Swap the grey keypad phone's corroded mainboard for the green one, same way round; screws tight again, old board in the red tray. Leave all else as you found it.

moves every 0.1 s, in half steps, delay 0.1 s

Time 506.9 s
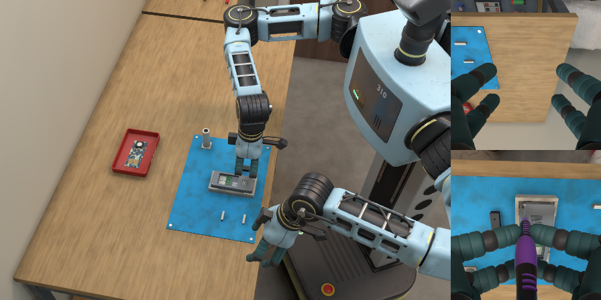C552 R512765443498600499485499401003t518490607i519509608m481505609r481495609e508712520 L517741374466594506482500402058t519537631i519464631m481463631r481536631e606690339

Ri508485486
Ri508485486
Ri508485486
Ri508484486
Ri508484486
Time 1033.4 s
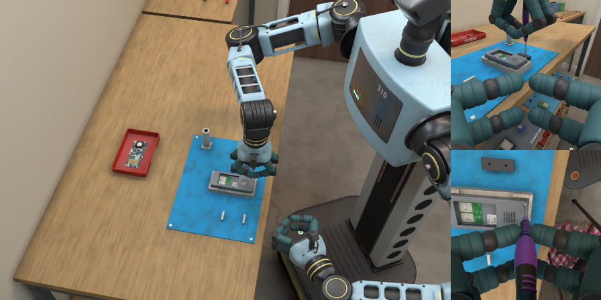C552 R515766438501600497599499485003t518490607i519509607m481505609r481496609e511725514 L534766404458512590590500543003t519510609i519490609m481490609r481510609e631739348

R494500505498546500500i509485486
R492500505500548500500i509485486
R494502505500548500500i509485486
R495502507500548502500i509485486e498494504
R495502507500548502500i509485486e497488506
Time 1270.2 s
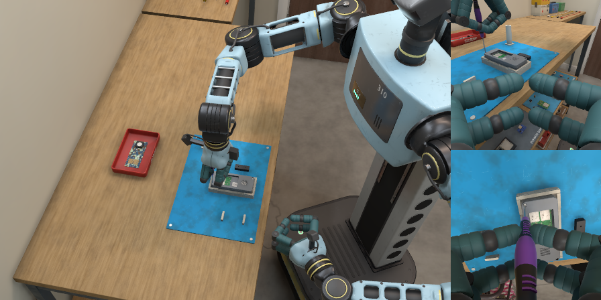C552 R493766436503600500540499592003t518490607i519509607m481505609r481496609e510722510 L535766404458512590590500543003t519510609i519490609m481490609r481510609e631739348

R498502496500548500500i509485486
R496502496500548500500i509485486
R496502496498548500500i509485486
R496502496498548500500i509485486
R496502498498548500500i509485486
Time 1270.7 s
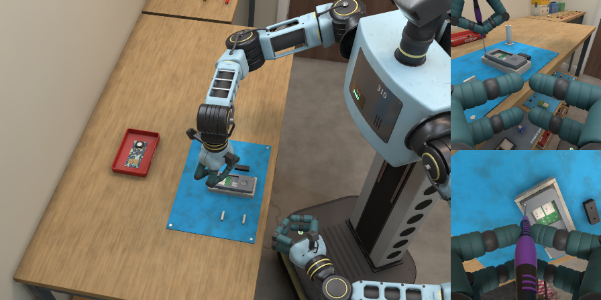C552 R492766435503600499568499574003t518490607i519509607m481505609r481496609e511724509 L535766404458512590590500543003t519510609i519490609m481490609r481510609e632739348

R496502498500548500500i509485486
R496502498500548498500i509485486
R496502498500546498500i509485486
R496502498500536500500i509485486
Ri509485486
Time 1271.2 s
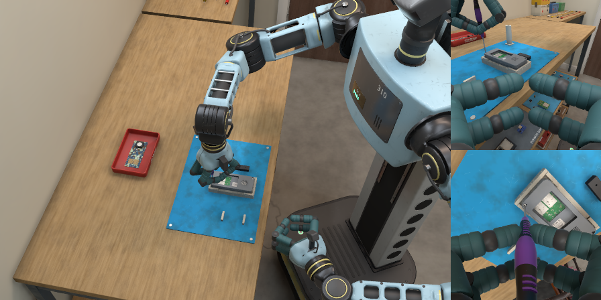C552 R491766434503600498588499548003t518490607i519509607m481505609r481496609e511724508 L534766404458512590590500543003t519510609i519490609m481490609r481510609e631739348

Ri509485486
Ri509485486
Ri509485486
Ri509485486
R500502502498506500500i509485486
R498502502498520500500i509485486
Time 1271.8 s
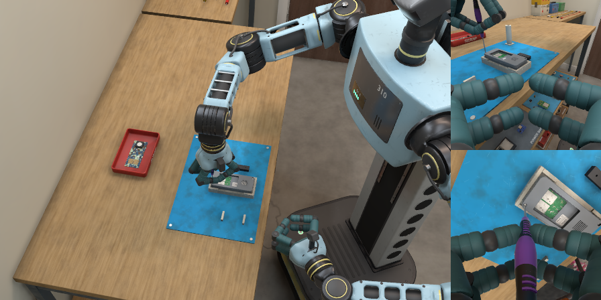C552 R491766434502600498591499542003t518490607i519509607m481505609r481496609e511724507 L535766404458512590590500543003t519510609i519490609m481490609r481510609e631739348

R496502502498534500500i509485486
R494502501500544500500i509485486
R494502501500546498500i509485486
R494502501500548498500i509485486
R494502501500548500500i509485486
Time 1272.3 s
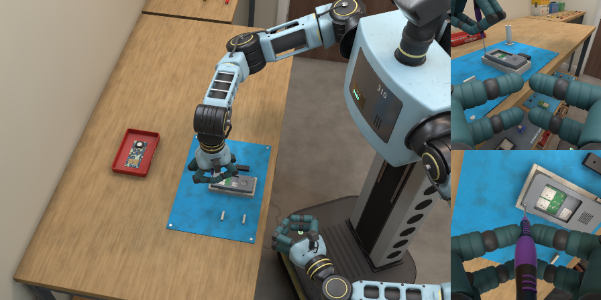C552 R490766434502600498598499520003t518490607i519509607m481505609r481496609e511725507 L535766404458512590590500543003t519510609i519490609m481490609r481510609e631739348

R494502503500548500500i509485486
R494502503500548500500i509485486
R494502503498548500500i509485486
R494502503498548500500i509485486
R492502505498548500500i509485486
